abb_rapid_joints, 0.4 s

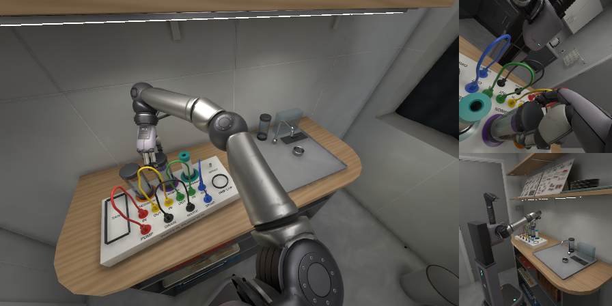R joints 112 23 62 48 -29 -108 -113, 524 -114 1039, -1 1 -100, -75 66 1, 51, tips 12 7 105, 20 70 105, 5 71 105, -8 35 48. Torso joints 735. Base. Head -43 45. Camera 112 -56 1411, 52 -48 -70, -68 -74 0
MoveAbsJ [112.5,23.2,62.4,48.3,-28.8,-107.6,-113.0], vmax, fine, tool0;
g_MoveTo 51.5;
Set_thumb [12.4,6.6,104.5];
Set_index [19.6,70.1,105.2];
Set_middle [5.3,71.2,105.3];
Set_ring [-8.2,35.5,48.3];
Set_torso [735.2];
Set_base [0.0,0.0,0.0];
Set_head [-42.5,44.7];

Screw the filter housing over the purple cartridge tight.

MoveAbsJ [117.4,32.5,60.0,62.3,-26.3,-90.8,-93.5], vmax, fine, tool0;
g_MoveTo 36.7;
Set_thumb [12.3,12.2,104.5];
Set_index [19.6,67.2,105.5];
Set_middle [5.1,67.7,105.3];
Set_ring [-8.2,35.8,48.7];
